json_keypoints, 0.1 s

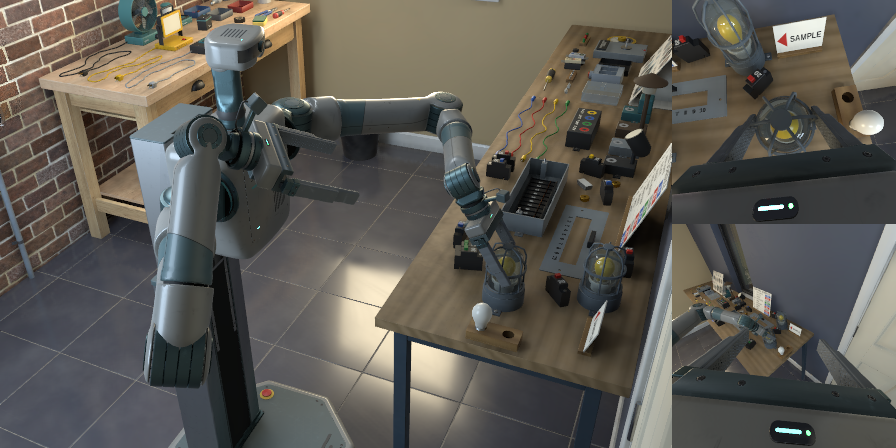R 417 -248 557, 62 65 -43, 62 -75 -23, 128. L 665 208 97, 53 -2 -85, -5 -100 0, 100. Base. Camera 883 -1273 1155, -36 77 -53, 92 40 -4
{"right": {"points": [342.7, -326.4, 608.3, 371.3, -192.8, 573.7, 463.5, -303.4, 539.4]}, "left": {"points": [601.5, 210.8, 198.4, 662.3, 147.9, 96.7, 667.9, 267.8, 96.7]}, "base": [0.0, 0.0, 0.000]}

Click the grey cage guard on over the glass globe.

{"right": {"points": [346.1, -326.0, 608.2, 374.7, -192.4, 573.4, 466.7, -303.0, 539.0]}, "left": {"points": [604.8, 210.0, 175.6, 663.3, 154.0, 72.2, 668.4, 260.3, 72.3]}, "base": [0.1, -0.1, 0.000]}
